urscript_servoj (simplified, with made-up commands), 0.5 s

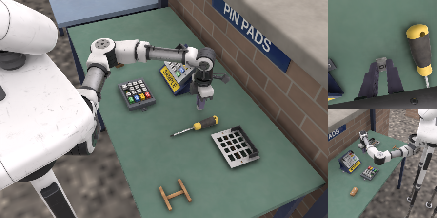R joints -51 93 87 103 -94 -92 -29, 743 -10 47, 1 -1 -100, -40 -92 1, 15. Torso joints 630. Base. Camera 107 -564 913, 43 53 -73, 78 -62 1
servoj([-0.8883, 1.6289, 1.5145, 1.7988, -1.6433, -1.5988, -0.5070])
rq_move(220)
set_torso([0.630])
set_base([0.000, 0.000, 0.0000])

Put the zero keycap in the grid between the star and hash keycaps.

servoj([-1.2557, 1.6221, 1.4364, 2.0178, -1.6826, -1.6632, 0.2909])
rq_move(232)
